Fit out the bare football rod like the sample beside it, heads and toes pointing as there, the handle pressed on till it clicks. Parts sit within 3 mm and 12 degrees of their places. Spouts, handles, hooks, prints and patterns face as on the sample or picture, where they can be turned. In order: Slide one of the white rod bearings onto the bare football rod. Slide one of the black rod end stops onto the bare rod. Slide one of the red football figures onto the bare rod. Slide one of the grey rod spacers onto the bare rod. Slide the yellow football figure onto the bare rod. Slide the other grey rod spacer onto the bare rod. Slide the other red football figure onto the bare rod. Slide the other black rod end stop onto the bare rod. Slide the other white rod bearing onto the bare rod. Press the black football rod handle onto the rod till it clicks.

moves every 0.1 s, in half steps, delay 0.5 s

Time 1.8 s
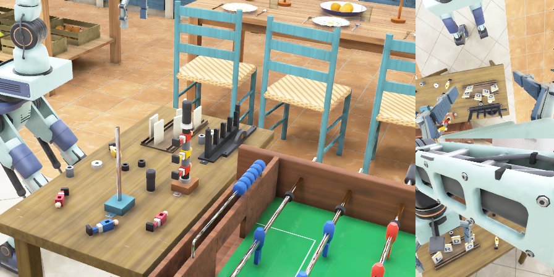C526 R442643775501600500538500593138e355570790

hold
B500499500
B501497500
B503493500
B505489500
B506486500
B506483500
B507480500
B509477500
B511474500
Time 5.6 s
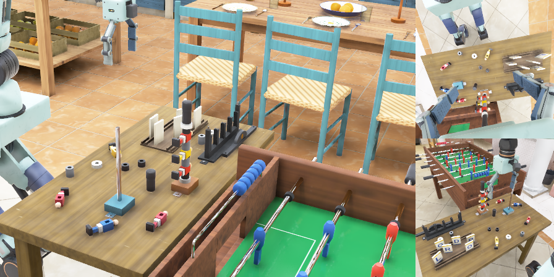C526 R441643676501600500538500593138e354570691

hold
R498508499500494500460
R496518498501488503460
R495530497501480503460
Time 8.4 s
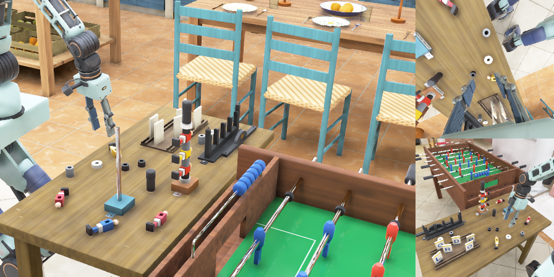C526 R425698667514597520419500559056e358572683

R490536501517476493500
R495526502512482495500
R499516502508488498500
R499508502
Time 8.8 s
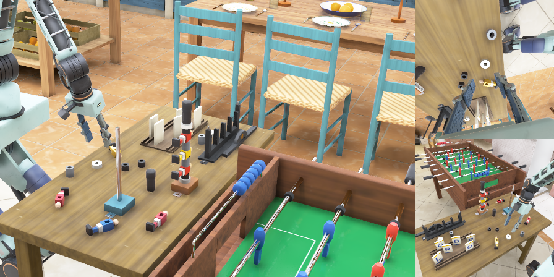C526 R422707667515593534409500540056e365574676

hold
hold
hold
R501508498
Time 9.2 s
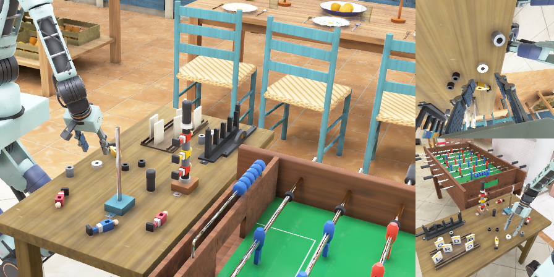C526 R419715668511587548402500522056e374581663

R502520496
R503536499
R503544504
R501540507
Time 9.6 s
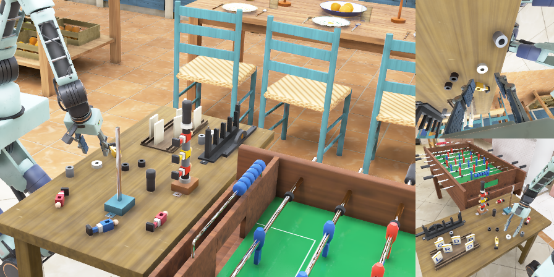C526 R419716668511586549402500521056e375581663

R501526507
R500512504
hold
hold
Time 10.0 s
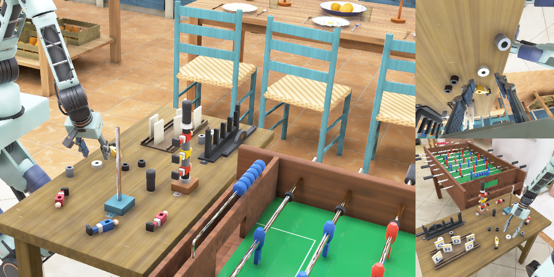C526 R420720667511586549402500521056e377584660

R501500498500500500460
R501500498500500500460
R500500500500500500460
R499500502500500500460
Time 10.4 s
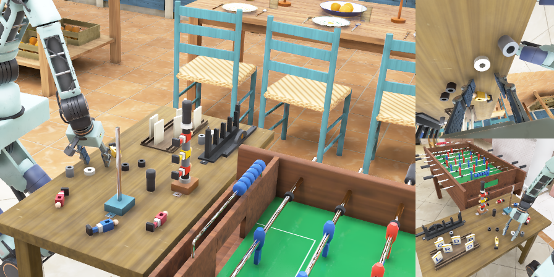C526 R420726669510586549402500521056e381587657

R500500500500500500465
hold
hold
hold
